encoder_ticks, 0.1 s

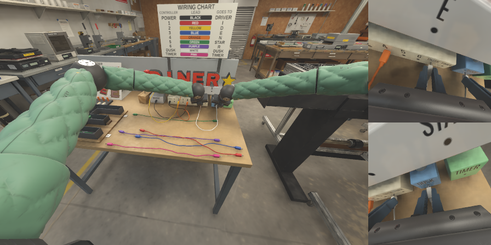R joints 107 32 -123 96 -120 43 -93, 953 -113 912, 64 13 -76, 0 -99 -17, 12. L joints 99 26 -110 92 -123 53 -93, 955 4 912, 64 -13 -76, 1 -98 17, 12. Torso joints 601. Base. Head 8 38. Camera 150 11 1372, 77 11 -62, 14 -99 0
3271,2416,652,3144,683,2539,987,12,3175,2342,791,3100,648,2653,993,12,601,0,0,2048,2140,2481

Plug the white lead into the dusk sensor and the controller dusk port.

3267,2412,653,3130,685,2534,980,0,3172,2338,792,3085,649,2647,986,0,601,0,0,2048,2140,2481
